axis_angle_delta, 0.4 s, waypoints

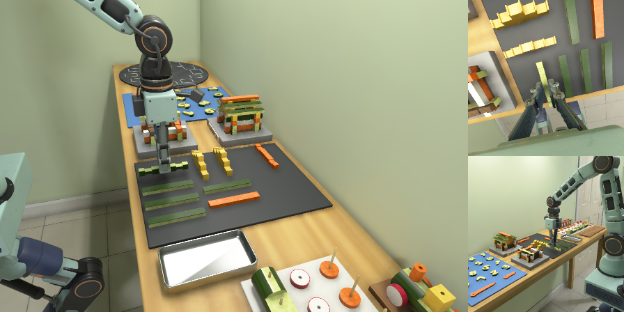R 415 -13 48, 0 0 -100, 0 -100 0, 13. Base. Camera 342 -629 448, 32 79 -53, 94 -35 5

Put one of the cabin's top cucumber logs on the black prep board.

position: 0.0 0.0 -1.5; rotation: -0.98 -0.20 0.08 0.3; gripper: 1.1
base: 0.0 0.0 0.0
